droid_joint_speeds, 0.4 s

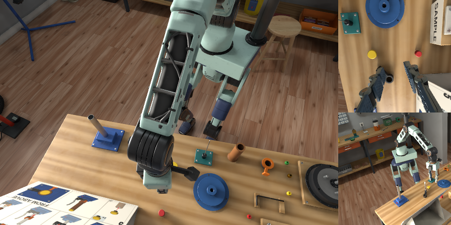R joints -12 45 3 74 -2 62 -110, 613 141 970, 0 0 -100, 82 57 0, 44. Torso joints 380. Base. Camera 684 247 1574, -39 -32 -86, -57 82 -5

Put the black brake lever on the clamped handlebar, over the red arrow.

[0.04, -0.06, 0.02, 0.04, -0.02, 0.02, -0.10, 0.68, 0.000, 0.000, 0.000, 0.000]
